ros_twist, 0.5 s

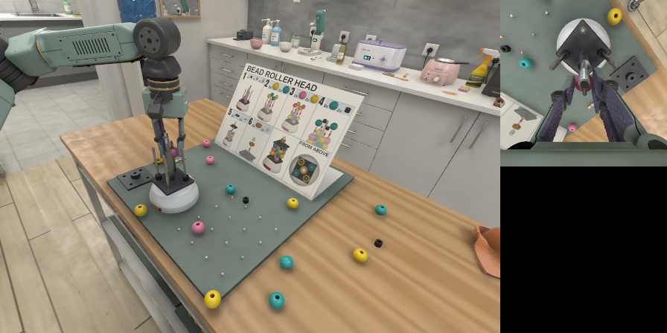R 637 -59 146, 0 0 -100, -56 83 1, 26. Base. Camera 300 -506 470, 69 44 -57, 57 -82 6

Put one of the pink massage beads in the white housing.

twist: {linear: {x: 0.000, y: 0.000, z: -0.086}, angular: {x: 0.00, y: 0.00, z: 0.00}}
gripper: {position: 0.018}
cmd_vel: {linear: {x: 0.000, y: 0.000}, angular: {z: 0.000}}
